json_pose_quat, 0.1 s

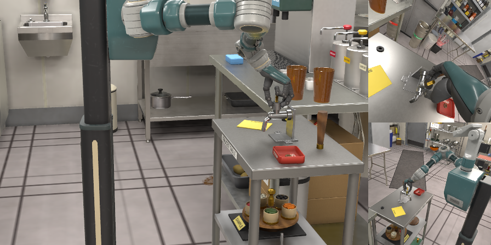R 506 -17 129, -1 0 -100, 100 -2 -1, 24, tips 14 28 124, 24 68 125, 6 66 124, -10 40 63, -21 40 57. Base. Camera 116 -1923 652, 4 95 -30, 100 -4 1
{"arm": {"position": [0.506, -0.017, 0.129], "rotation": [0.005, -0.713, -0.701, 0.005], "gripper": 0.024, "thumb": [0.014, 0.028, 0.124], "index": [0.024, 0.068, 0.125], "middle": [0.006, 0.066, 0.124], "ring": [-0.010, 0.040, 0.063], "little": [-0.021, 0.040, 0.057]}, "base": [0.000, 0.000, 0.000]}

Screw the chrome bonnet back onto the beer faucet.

{"arm": {"position": [0.508, -0.016, 0.129], "rotation": [0.000, -0.868, -0.496, 0.004], "gripper": 0.009, "thumb": [0.017, 0.042, 0.120], "index": [0.023, 0.063, 0.124], "middle": [0.006, 0.063, 0.123], "ring": [-0.010, 0.040, 0.060], "little": [-0.021, 0.040, 0.056]}}
